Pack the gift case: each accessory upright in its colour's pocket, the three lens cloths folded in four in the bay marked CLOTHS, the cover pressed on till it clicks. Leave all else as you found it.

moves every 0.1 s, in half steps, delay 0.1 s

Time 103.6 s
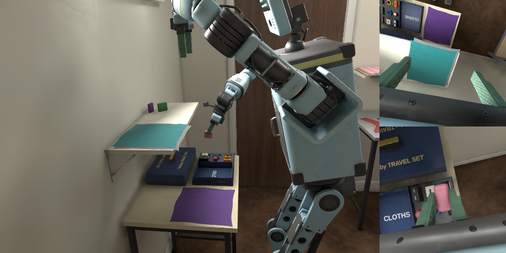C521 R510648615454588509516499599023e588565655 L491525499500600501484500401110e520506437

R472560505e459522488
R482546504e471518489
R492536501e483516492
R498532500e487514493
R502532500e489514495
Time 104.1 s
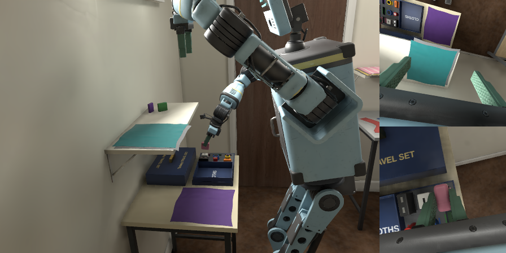C521 R505665616454588508516499599023e577572651 L491525499500600501484500401110e520506437

R500524500
R500518500
R500508500
hold
hold
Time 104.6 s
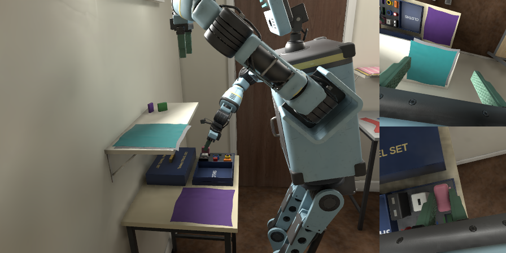C521 R505670616454588509516499599023e576574650 L491525499500600501484500401110e521506437

R500502500498500500500
R500504500
R502504500
R502504498
R500506500
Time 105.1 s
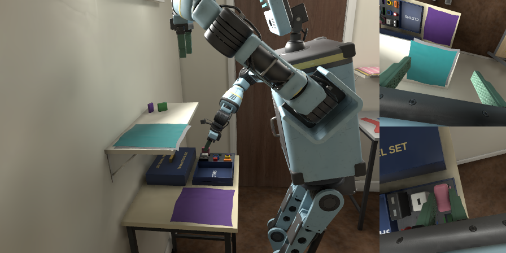C521 R505671616454588508516500599023e576574650 L491525499500600501484500401110e521506437

R500506500
R500506500
R500506500
R502504500
R504502500
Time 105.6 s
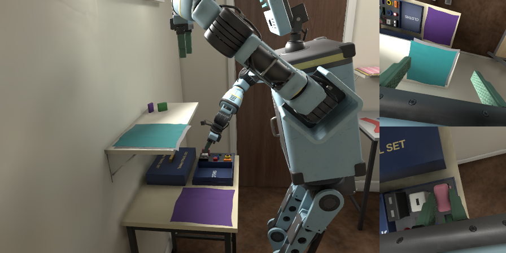C521 R505673616454588508516500599023e576575650 L491525499500600501484500401110e520506437

R502502500500502496500
R500504500497502492500
R498504500497500492500
R498504500499500492500
R498504500499500490500
